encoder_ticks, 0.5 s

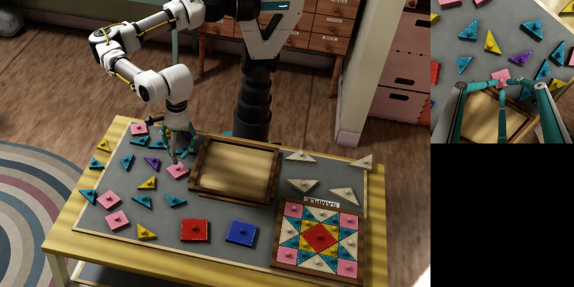R joints 68 68 -54 100 -98 102 45, 497 -359 895, 0 0 -100, -96 28 0, 22, tips 0 -17 199, 15 9 200, -15 9 200. Torso joints 288. Base. Camera 1579 -434 1992, -71 13 -69, 13 99 5
2827,2825,1430,3190,935,3210,2557,22,0,-17,199,15,9,200,-15,9,200,288,0,0,2048

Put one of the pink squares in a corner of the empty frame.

2818,2826,1428,3190,931,3201,2528,22,0,-17,200,15,9,200,-15,9,200,289,0,0,2048
